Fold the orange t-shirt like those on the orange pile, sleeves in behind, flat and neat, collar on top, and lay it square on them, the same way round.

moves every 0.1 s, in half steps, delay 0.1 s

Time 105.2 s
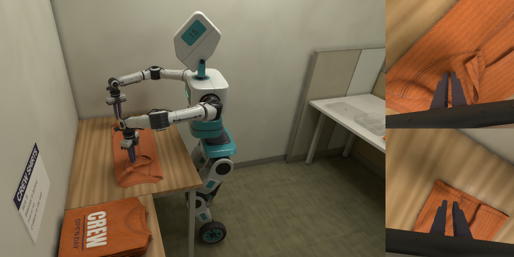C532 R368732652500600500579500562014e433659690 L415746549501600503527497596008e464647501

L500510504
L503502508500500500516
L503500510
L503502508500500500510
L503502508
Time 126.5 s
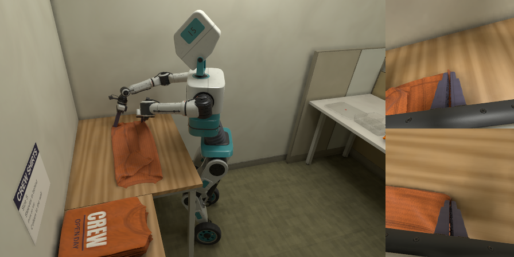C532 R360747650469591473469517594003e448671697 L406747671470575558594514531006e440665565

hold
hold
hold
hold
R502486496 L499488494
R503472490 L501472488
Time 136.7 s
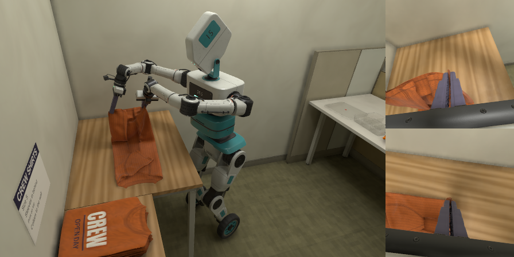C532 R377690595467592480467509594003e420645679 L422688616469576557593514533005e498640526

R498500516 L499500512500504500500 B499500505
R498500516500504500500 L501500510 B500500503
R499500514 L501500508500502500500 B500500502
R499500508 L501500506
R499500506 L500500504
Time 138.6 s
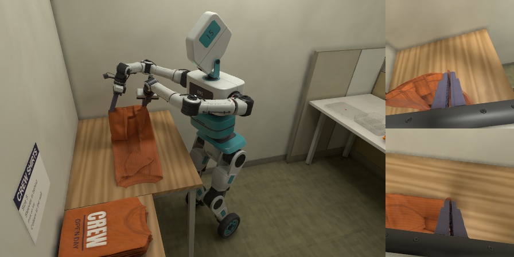C532 R379685592466593482470507595003e418642673 L425682613470575559594514530005e501639521

R517472448504500502500 L517468448504500500500
R519480446504500502500 L519478444504502500500
R519494444 L518490442504502502500
R517506444502500502500 L518502442504500502500
R517522446504500502500 L519518444504500500500
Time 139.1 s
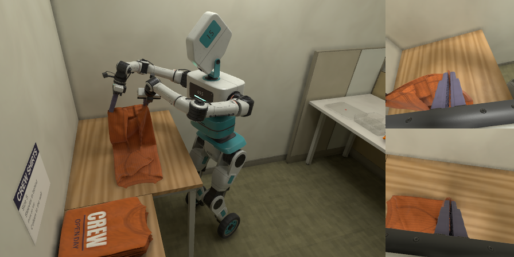C532 R383680577466593485470504595003e415638657 L430676598469572562594514530005e510641508

R519532444504500502500 L519530444504502500500
R519542444 L519540444504502502500
R517550444502498502500 L518548442504500502500
R519556444e501510448 L518554442504500500500
R519558444 L518556440504502500500
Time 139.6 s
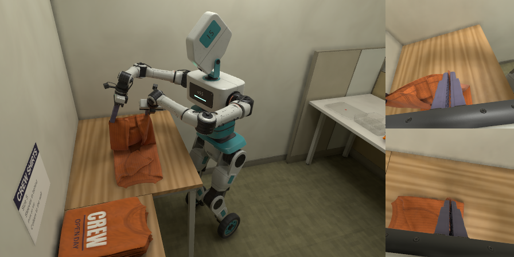C532 R388691561465593488469500595003e415640642 L435686582468569565594514531005e520651496

R519558444 L520560440
R518560442 L520562442502500500500
R518560442 L518562442504500502500
R518560442 L518560440504502502500
R519560444 L518560442
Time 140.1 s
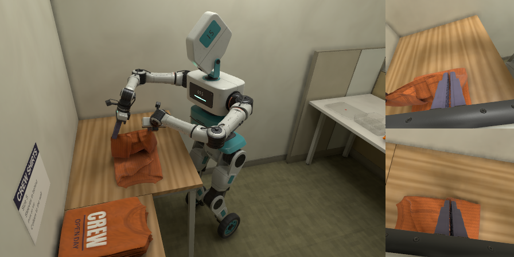C532 R393707545465593488469500595003e417647627 L441703565468566568594514531005e532664489

R517560446 L519562444502500500500
R517556446 L519562444504500502500
R517554448 L517558446504500502500
R515552452 L515556450504500500500e526528497
R514550456 L515554452504500500500e522522498
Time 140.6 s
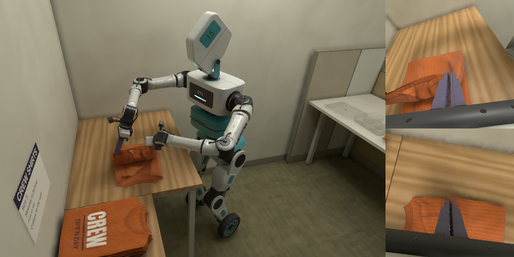C532 R398723530465593488469500595003e423655612 L446720550468563571594514531005e541674488

R514544458 L514548458502502502500
R513540465 L512544463502502502500
R509534473 L509536469504500502500
R506526479 L508530477
R505514487 L505516487502500500500
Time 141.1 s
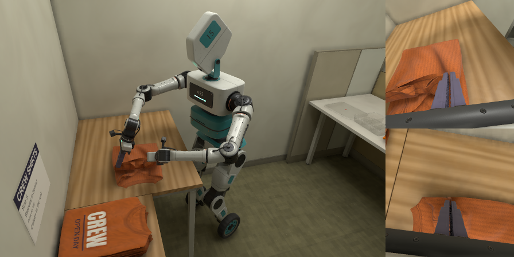C532 R401735521465593488469500595003e429661603 L449732540468560573594514530005e545680488

hold
hold
R498498500
hold
hold
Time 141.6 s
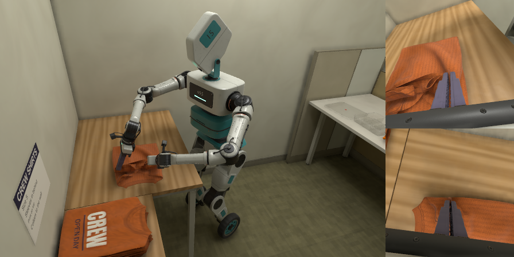C532 R402736520464593488469500595003e430662602 L449733539468560574594514530005e545681488

hold
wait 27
R503506490500500502500 L502506496502500500500
R506514477501500506500 L505512491504500498500
R509518473 L507516489
R509518473498500502500 L507514489502500498500
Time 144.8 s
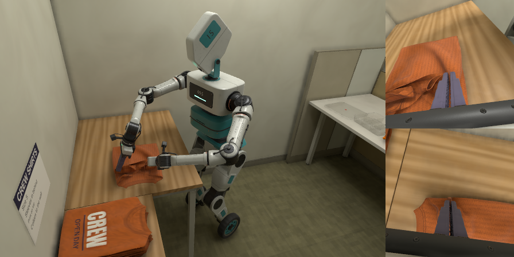C532 R403738517462592488469499595003e434663598 L450735537468559574594512530005e545682489

R508518475498500502500 L507514489504500496500
R506518477 L507516491
R506516477498500502500 L505518491504500498500
R506516479498500502500 L505516491504500498500
R504514483 L505514493504500496500
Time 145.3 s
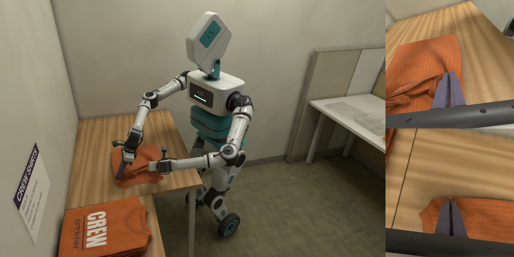C532 R404742510461591487469500595003e441666591 L452739535470557576595509531005e545684490

R503512488498500502500 L505512493
R503510492498500504500 L506512495502502498500
R501508494 L504510498502500496500
L502506500502500498500
hold
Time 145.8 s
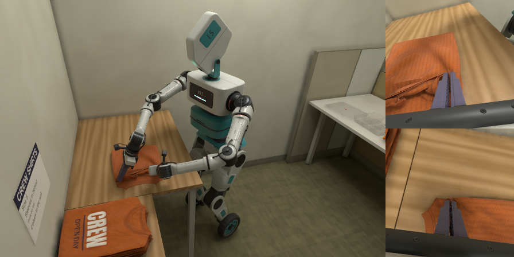C532 R405744508459590487470500595003e444668589 L453742534472556578595506531005e544685491

hold
hold
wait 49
R500502498500500500510 L500500500500500498513
R501502494 L504500500
R503502490500500498523 L506502501500500500527
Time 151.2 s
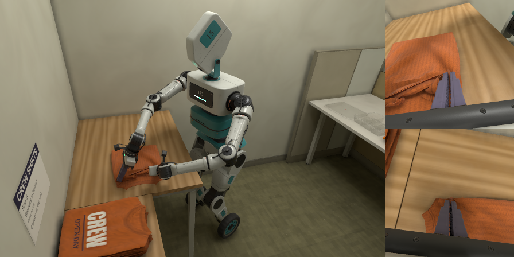C532 R405744507459590487470500595010e445668588 L453742534472556578595505531009e544685491

R503502490 L508502503
R505500487500500500509 L508498503500500500514
R505500487 L508500503
R505500489 L508498499
R501496494 L509486489
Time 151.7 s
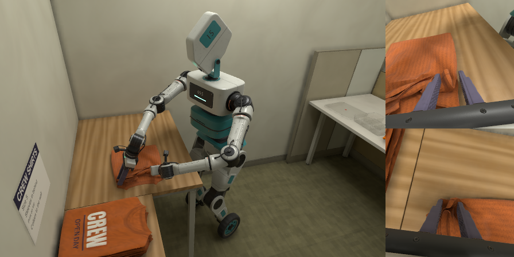C532 R407745504459590487469500595036e451668584 L456742534472556578595505531045e547685490

R500492498 L510474477
R500490500 L508472475500498500500
R500492500 L506474477498494498497
R500492500 L503480488494488497500
R500490500 L499488494491482495494
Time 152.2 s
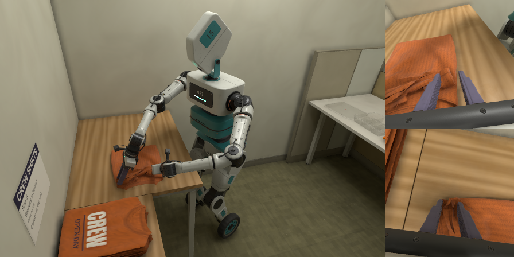C532 R407742504459590487470500595035e450667584 L458735529468558575593505536045e552681486

R500488502 L500492498491478493500
R502490500 L500492498489478493497
R502488500 L500490498489478493500
R502488500 L500490498489476493500
R500488502 L500490498487476493500e521466488
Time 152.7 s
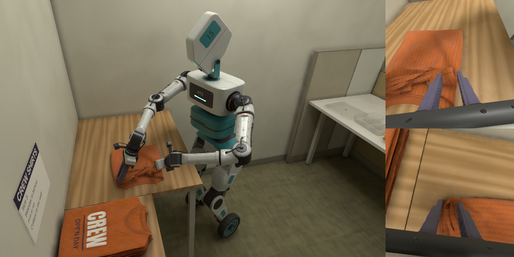C532 R407739504459590487469500595035e448665585 L457733528458568560584503555036e560675483

R500488502 L500490498487476493495e513462489
R502488500 L500490498489476491500
R502488500 L502490496489474491497
R500488502 L502488496487474493500
R499490506500500500496 L502488498489474493497
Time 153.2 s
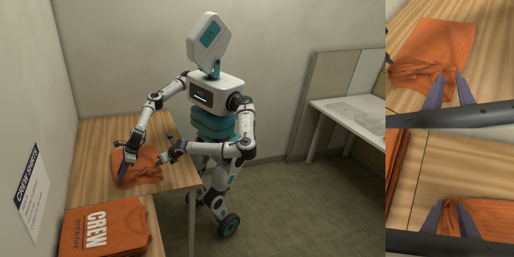C532 R407736504459590487470500595035e446663586 L458730527451577540569506572028e562665480

R497490508500500498500 L502490498491474491500
R497490508500500498493 L500492496491472493500
R497490508 L498492498495470494500
R497490508502500498500 L498496502502470498497
R497490506 L496498502504470498500
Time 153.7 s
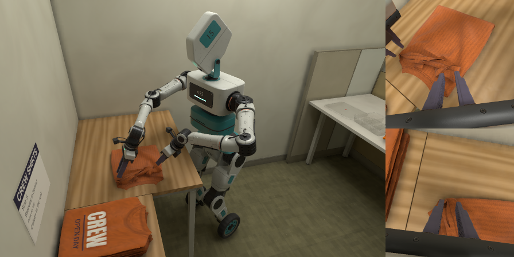C532 R406733506461591487469500595028e443661589 L457727527447581522547507588022e561661480

R499492506500500498495 L496498500504470498500
R499492508500500498500 L496496500502470498500
R497490508 L498498500502470498497e486500501
R497490508 L498498500504470500500
R497492508502500498496 L498498500504470500500
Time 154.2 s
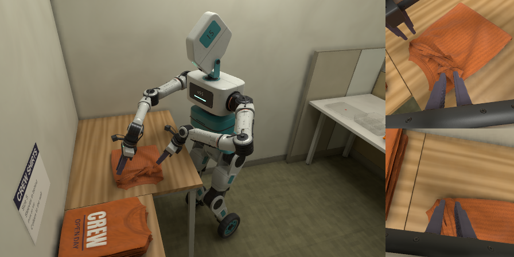C532 R406730508462591487469500595023e440660591 L457727527443582509521504598019e557662481

R497492506 L498498500502472498500
R499490506 L498498502502474498497
R499490506500500498500 L498498500502474498500
R497492506500500498496 L498498500502474498500
R497492506 L498498502502476498500
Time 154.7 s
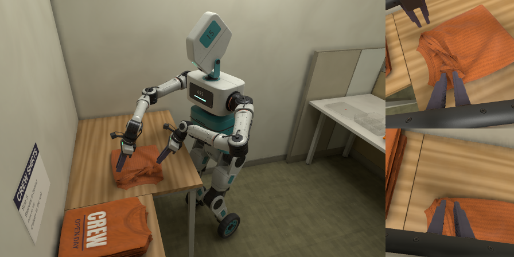C532 R405728510463592488469500595015e438658593 L456726527444583496495502600016e551665482

R499492506 L500498502502476500500
R499494506502500498500 L500498500502478500500
R499494506502500498497 L500498500502480498497e475500509
R498494504 L500498500502480498500
R498494504 L500498500500482500500
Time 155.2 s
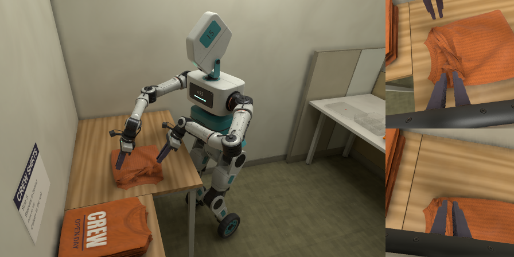C532 R405726512464593489469500595012e436657594 L456725528447584486474500597013e545666484

L500500500500490500500
hold
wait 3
R498500502 L498500500
R496500504 L496500500 B500500502
R494500505 L496500502 B499500505
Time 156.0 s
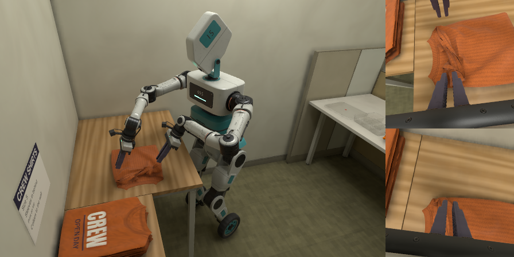C532 R404726512464593489469500595012e436657595 L456726528448584484470500595013e543666485

R494500505500502500500 L494500503 B499500508
R493500507 L492500505500502500500 B498500510
R487500509500502500500 L488500505500504500500 B498500513
R481500514500504500500 L485500508500504500500 B498500515
R480500518500506500500 L483500510500504500500 B497500516
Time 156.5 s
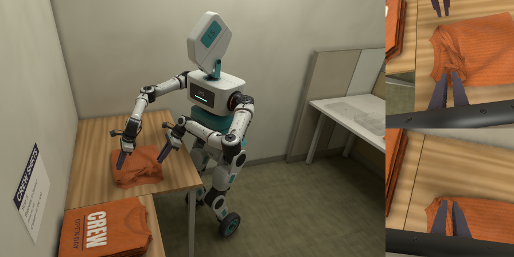C532 R406726510464593488467500595012e435657592 L457726526448584482468500595013e547666487

R476500522500506500500 L479500512500506500500 B497500518
R475498527500506500500 L477498514500506500500 B497500520
R471500529500506500500 L475500515500506500500 B497500521
R469500529500508500500 L472500517500508500500e475494509 B496500521
R465500532500508500500 L472500519500510500500 B496500522
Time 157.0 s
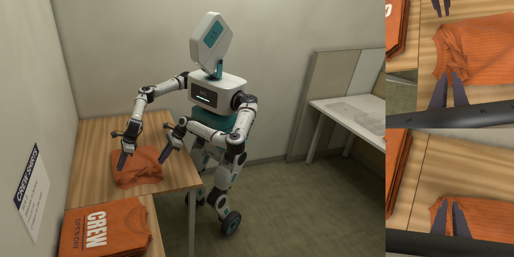C532 R408726508465593487466500594012e433657591 L459726525449584482466500594013e552666491

R465500534500508500500 L472500521500508500500 B496500523
R465500536500508500500 L470500519500508500500 B497500523
R465500536500508500500 L468500521500508502500 B497500522
R463500536500510500500 L468500521500508502500 B496500522
R463500536500510500500 L470500521500510500500 B496500521
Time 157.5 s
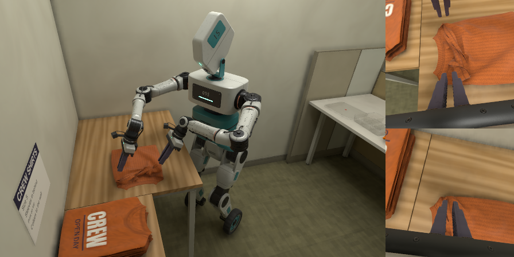C532 R408726507464593487465500594012e429656591 L459726524449584481465500594013e557666496

R465500536500508500500 L472500521500510500500 B497500520
R467502535502508498500 L472500519500508500500 B497500518
R469502533502508498500 L472500517500508500500 B497500517
R471500531500508500500 L474498519500508500500 B498500515
R475498527500506500500 L478500516500506500500 B498500513
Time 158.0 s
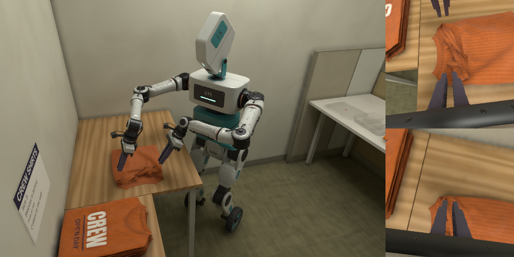C532 R408726508465593487466500594012e426656591 L459726525449584482467500594013e559666501

R476500524500506500500 L479500514500504500500 B498500510
R480500522500506500500 L483500514500504500500 B499500508
R484500520 L487500513500506502500 B499500506
R487502515500502500500 L489500507
R491500513500502500500 L493500507500502500500e490494503
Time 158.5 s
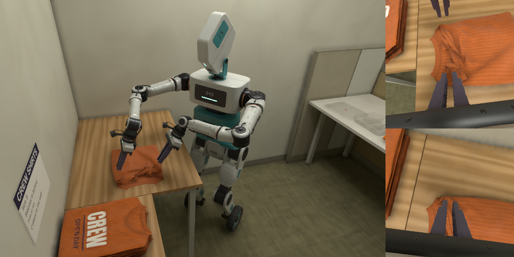C532 R406726510465593488468500595012e423656593 L457726526448584483468500595013e559667503

R491500511500502500500 L495500507e490494503
R494500505500502500500 L496500504e496494500
Le498496500
hold
R500500500
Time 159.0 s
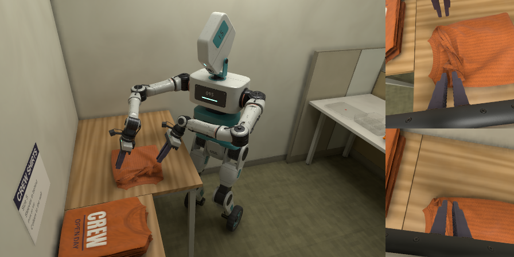C532 R405725512464593488469500595012e422656595 L456725528448584483469500595013e557666504

L500500500500502500500
hold
hold
R501510506500500498503 L493510511500500498503
R499520512501500494500 L486518519501500494500
R498526516501500492500 L480524526501500492500
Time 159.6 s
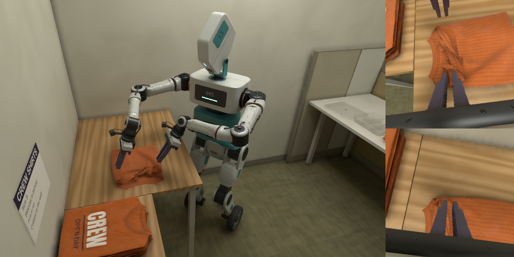C532 R405727513466593488469501595012e422657596 L455727529449584484470500595013e555666505

R500528518501500492494 L479528528501500492497
R502530520501500490500 L479530532501500492500
R500530520501500490500 L477528532501500492500
R500528518501500492500 L477528530499500492500
R500528518503500492500 L479526528499500492500
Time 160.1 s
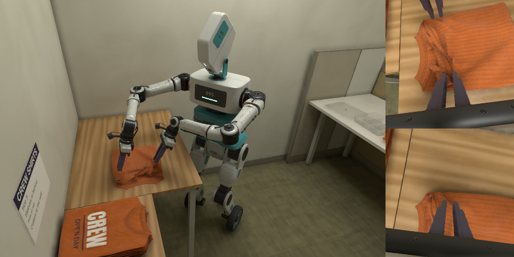C532 R405735518474596489469502595010e419661600 L449734537456589485470502595009e543669513

R500526516501500492500 L482524526501500494500
R499522514501500494500 L484522524502500496500
R501516508502500496500 L489516515
R500514502 L496512504
R500514500 L502514498
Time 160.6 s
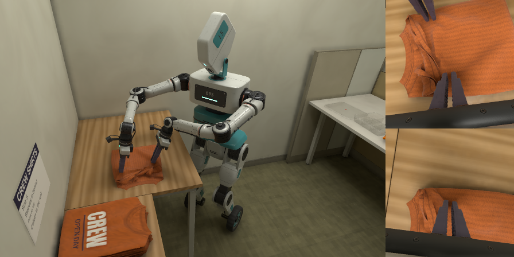C532 R404741521479597491469503595009e419663602 L445740543460590485470503595009e538671518

R500514500 L502516498
R500516500500500500497 L500516500
R500516500 L500514500
R500514500 L500512500
R500510500500500500510 L500510498500500498507
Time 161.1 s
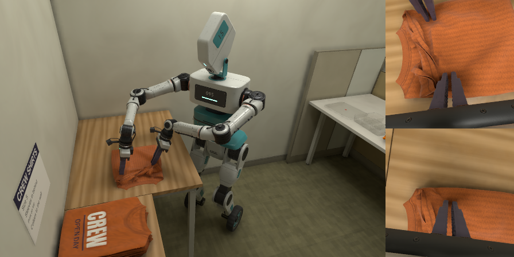C532 R405745521480597491469502595009e419665601 L445744543460590485470503595009e538674518

R502506496500500500506 L500506496
R501504494500500500520 L501504494500500500515
R503502492 L503502490
R503502492500500500521 L503500490500500500522
R501502494 L503500492
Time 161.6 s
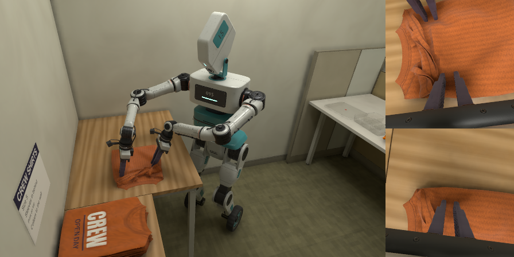C532 R405746520479597491469502595021e420666600 L446745541461591485470503595032e539674518

R501500494500500500507 L503502492500500500508
R503500492 L501502490
R503502492500500500507 L501500492500500500508
R501502492 L503500490
R501502492500500500507 L503500492500500500508
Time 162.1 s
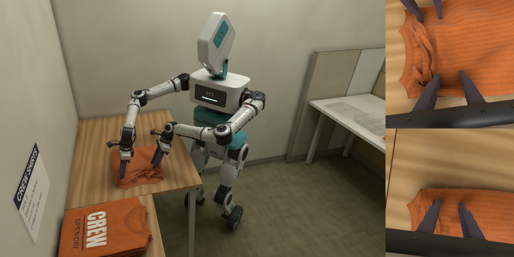C532 R406746518479597491470502595043e421666598 L446745539460591485470503595048e540674516

R503500492 L503502490
R501502492500500500507 L501502492500500500508
R501502492 L501500492
R503502492498500500507 L503500492500500500508
R503502492 L503502490
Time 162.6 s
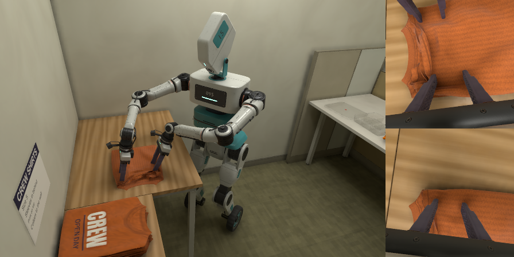C532 R406746516479597491470502595063e423666596 L447745537460591485470503595072e542673515

R501502492500500500507 L501502492500500500508
R501500492 L503502490
R501500492500500500507 L503500490500500500508
R503502492 L503500490
R501502492500500500507 L501502492500500500508
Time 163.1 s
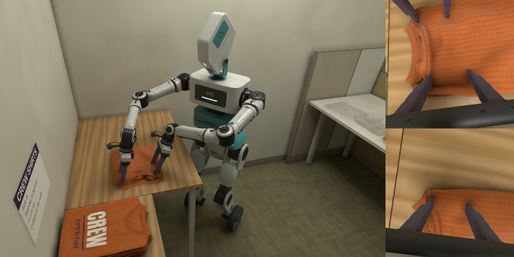C532 R407746514479597491469502595078e424666594 L448745534460591485470502595088e543673514

R501502492 L501502492
R503500492500500500507 L503500492500500498508
R503500492 L503500490
R501502494498500500507 L503502490500500500508
R501502492 L503502490
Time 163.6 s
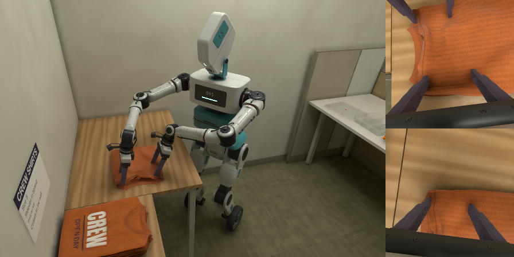C532 R408746512479597491470502595099e426666592 L449745532461591485470502595111e544673513

R501500492500500500507 L503500492498500500509
R503500492 L501500492
R503502492500500500507 L501500492500500500508
R503502492 L503502492
R501500494 L503502492
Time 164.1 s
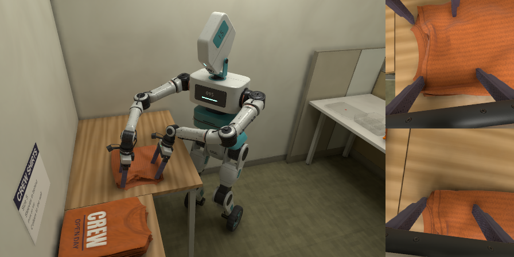C532 R408746510479597491469502595113e428666589 L449745529460591485470502595128e545673512

R502500496
hold
L500500498
R500502498
hold
hold
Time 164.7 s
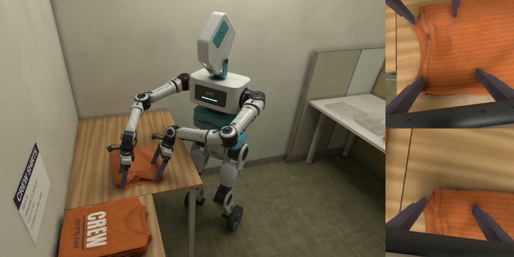C532 R409746509479597491469502595113e428666589 L450745529460591485470502595128e546673512

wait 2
R500500500 L500500500
R500492500 L500492500
R500482500 L500484500
R500476498 L500476500
R498474498500500500490 L500474500500500500490
